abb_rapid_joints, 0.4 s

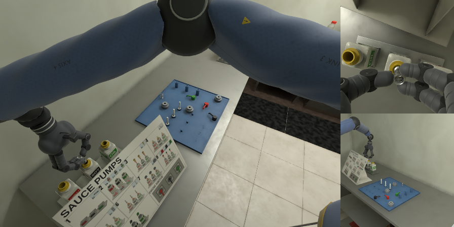R joints 105 -8 -131 52 -75 46 43, 906 91 169, -20 -6 -98, -22 97 -1, 6, tips 0 -16 159, 15 13 160, -15 11 160. Torso joints 725. Base. Camera 479 161 729, 35 -58 -74, -85 -52 1
MoveAbsJ [105.2,-8.2,-130.6,51.5,-75.0,45.7,42.9], vmax, fine, tool0;
g_MoveTo 5.8;
Set_thumb [0.0,-16.4,158.7];
Set_index [15.2,12.6,160.1];
Set_middle [-15.2,11.1,160.4];
Set_torso [724.9];
Set_base [0.0,0.0,0.0];

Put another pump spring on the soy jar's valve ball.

MoveAbsJ [105.2,-8.0,-130.5,51.9,-74.9,45.4,43.0], vmax, fine, tool0;
g_MoveTo 4.4;
Set_thumb [0.0,-15.7,158.3];
Set_index [15.2,12.1,159.9];
Set_middle [-15.2,10.2,159.8];
